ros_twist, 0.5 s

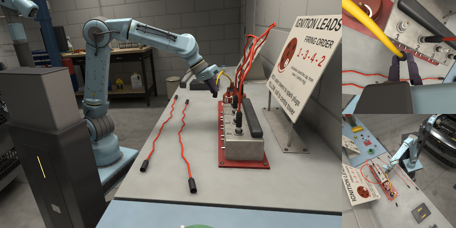R 239 -481 153, 10 -49 -87, -55 -76 36, 15. Base. Camera -602 -761 409, 81 46 -37, 46 -88 -9

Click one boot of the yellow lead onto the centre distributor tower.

twist: {linear: {x: 0.126, y: 0.002, z: 0.021}, angular: {x: -0.12, y: -0.53, z: -0.45}}
gripper: {position: 0.001}
cmd_vel: {linear: {x: 0.000, y: 0.000}, angular: {z: 0.000}}
